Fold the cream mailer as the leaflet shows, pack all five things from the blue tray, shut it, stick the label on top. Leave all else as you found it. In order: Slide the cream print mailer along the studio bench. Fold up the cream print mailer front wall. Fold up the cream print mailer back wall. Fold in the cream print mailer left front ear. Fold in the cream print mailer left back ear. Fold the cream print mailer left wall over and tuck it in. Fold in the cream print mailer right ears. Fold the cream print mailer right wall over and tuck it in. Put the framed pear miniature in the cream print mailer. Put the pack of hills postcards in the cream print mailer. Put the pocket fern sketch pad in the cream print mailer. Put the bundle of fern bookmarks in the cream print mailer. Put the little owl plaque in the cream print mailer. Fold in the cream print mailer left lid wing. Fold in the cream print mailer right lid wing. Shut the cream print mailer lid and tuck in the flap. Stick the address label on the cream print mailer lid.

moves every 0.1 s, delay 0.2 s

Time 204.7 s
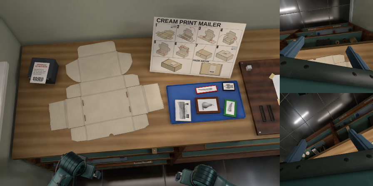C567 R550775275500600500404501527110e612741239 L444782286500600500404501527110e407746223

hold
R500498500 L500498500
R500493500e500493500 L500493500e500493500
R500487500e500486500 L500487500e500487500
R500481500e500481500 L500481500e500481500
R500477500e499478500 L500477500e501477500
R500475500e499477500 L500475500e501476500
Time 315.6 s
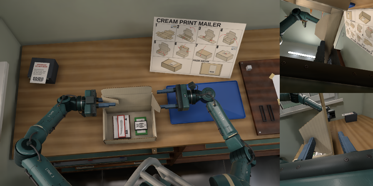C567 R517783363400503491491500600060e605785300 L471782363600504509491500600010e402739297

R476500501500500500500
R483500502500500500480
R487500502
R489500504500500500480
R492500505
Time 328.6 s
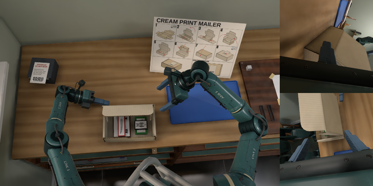C567 R517759355445581481492518598091e606749324 L464808370594534493534406498000e421755308

R460497504496496478500e431461515 L520500497
R460497504496497478500e430454506 Le499498501
R464499503498497481500e433458497
R469500502498497483500e435467487
R470504498498498487500
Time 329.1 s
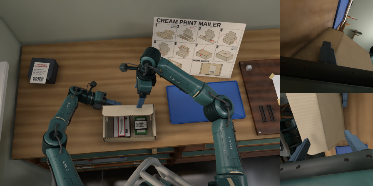C567 R495758357485595471494528596091e569728334 L475809369594534493534406498000e420752308

R466512492500499493500
R470518487500500497500
R485518484
R497515483
R502514482
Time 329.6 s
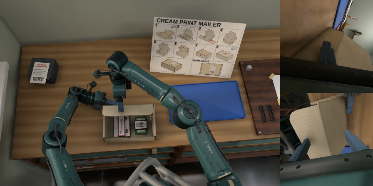C567 R479763352502595469496531595091e539721326 L475809369594534493534406498000e420752308

R501515482500500501497
R500516483500500500497
R500517484
R500518486
R501519488501500500495
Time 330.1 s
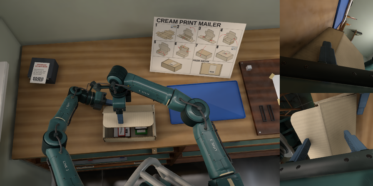C567 R480771343501595469497531595088e547726330 L475809369594534493534406498000e420752308

R501519490502500500500
R501518492507499500493
R500515496514500501500
R500513499519500501493
R500512500521500501500
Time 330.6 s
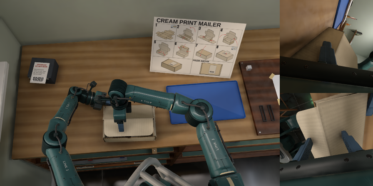C567 R480781337501597477496523597077e552731331 L475809369594534493534406498000e420752308

R501512501522500500493
R501511502522500500500
R501511503521500500490
R500510505521500501491
R500510504522500501494
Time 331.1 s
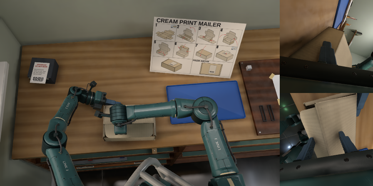C567 R480787336499599515496485599059e555728332 L475809369594534493534406498000e420752308

R500511503522500500500
R500513500520500500497
R501516498518500500500 L500501499500501500500
R501514498513500500500 L500501499
R500508500507500500500
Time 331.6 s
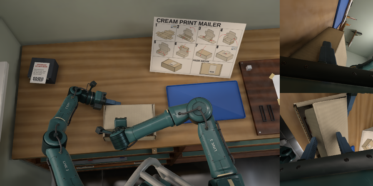C567 R480793336497586551497449586052e551726331 L475809369594534493534406498000e420752308

R500503501
hold
hold
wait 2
R500501496487500499513
R501502491474500499525
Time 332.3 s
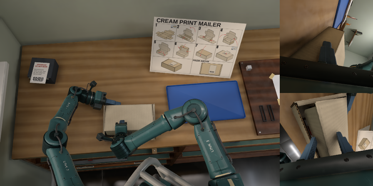C567 R480796335497581558497442581052e548727330 L475809369594534492534406497000e420753308

R501504489471500499500
R500508487472500499500 L497499501500499500524
R499515490475500499500 L479492505500496500500
R499520494480500500500 L460486511500491501500
R499514497489500500500 L452485514501480501500
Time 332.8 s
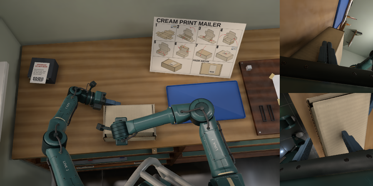C567 R481798330499598518496482598078e554731332 L474808369594534493534406498005e420752308

R500504499 L453487513502470501500
R500491499 L452489509502466500500
R503482502500500500460 L451491507501466500500
R518483514499500500460 L449494504501466501500e466488454
R534489525499500500460 L448496502502465501500
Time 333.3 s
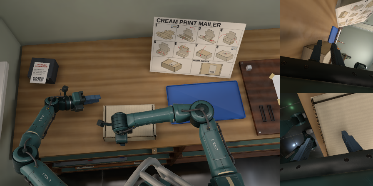C567 R480800329500600504496496600077e555736332 L447801375586535537533406513024e399745292

R541491529499500500460 L448497501502465501500
R540492528499500500460 L449497500502467501500
R530494522499500500460 L460498500501475501500
R520496515499500499463 L473499500500483500500
R516497512 L479498500501486500500
